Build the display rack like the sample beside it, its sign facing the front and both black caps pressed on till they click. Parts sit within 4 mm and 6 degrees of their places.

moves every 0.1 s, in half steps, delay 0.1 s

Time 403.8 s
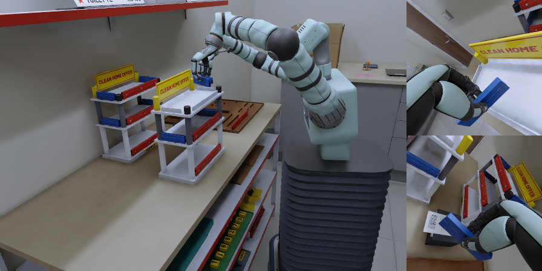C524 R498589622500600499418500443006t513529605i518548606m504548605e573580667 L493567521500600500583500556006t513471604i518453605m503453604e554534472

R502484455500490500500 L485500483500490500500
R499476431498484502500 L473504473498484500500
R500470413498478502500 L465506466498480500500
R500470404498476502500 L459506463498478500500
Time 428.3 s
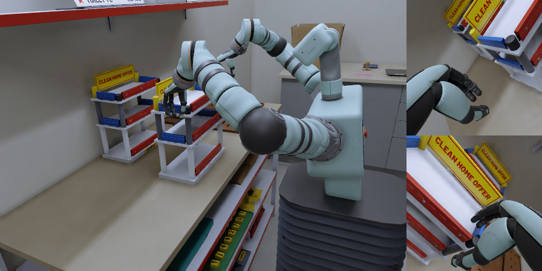C524 R516572543497600502410496544060t513503605i518575606m503575605e576552590 L475579461500600500576500435018t513476604i517445605m503446605e525562385

R561476557
R546482545
R531488527
R515494513
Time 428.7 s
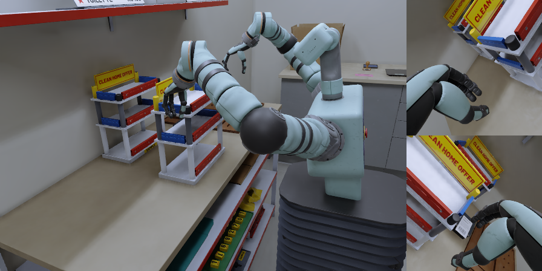C524 R527568554497600502410497544060t513503605i518575606m503575605e589551599 L475579461500600500576500435018t513476604i517445605m503446605e525562385

hold
hold
hold
hold
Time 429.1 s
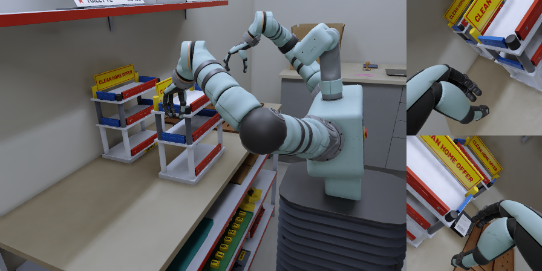C524 R528568555498600502410497544060t513503605i518575606m503575605e591551600 L474579461500600500576500435018t513476604i517445605m503446605e525562385

hold
hold
hold
hold
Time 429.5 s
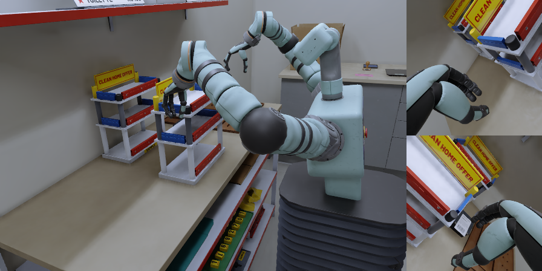C524 R528568555498600502410497544060t513503605i518575606m503575605e591551600 L475579461500600500576500435018t513476604i517445605m503446605e525562385

hold
hold
hold
hold
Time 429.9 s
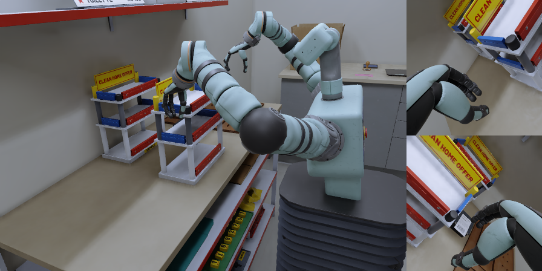C524 R528568555498600502410497544060t513503605i518575606m503575605e591551600 L475579461500600500576500435018t513476604i517445605m503446605e525562385

done
